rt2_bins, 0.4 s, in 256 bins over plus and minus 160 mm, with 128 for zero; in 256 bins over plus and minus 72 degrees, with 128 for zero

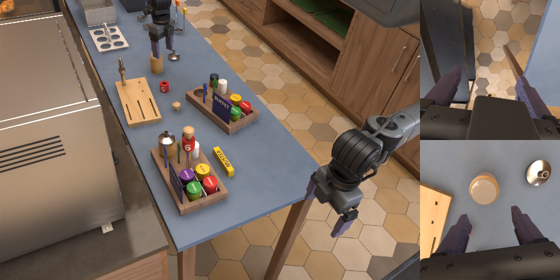R 372 -598 109, 0 1 -100, -84 -54 0, 69. L 255 298 179, 0 0 -100, 0 -100 0, 94. Base. Camera 698 591 851, -30 -64 -71, -92 38 5

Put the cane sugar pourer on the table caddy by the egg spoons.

0 145 107 124 128 128 128 67 128 128 128 128 128 128 0 128 128 128
